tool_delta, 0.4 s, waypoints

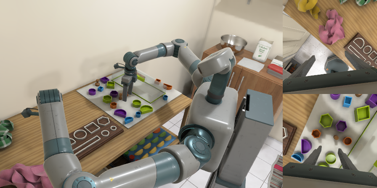R 18 955 1315, 0 100 1, 36 -1 93, 71. L -239 797 679, 1 100 0, -13 0 99, 128. Base. Camera 1023, 6 58 81, 99 -11 0

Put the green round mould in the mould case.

R494501488 L500500500 B500500500
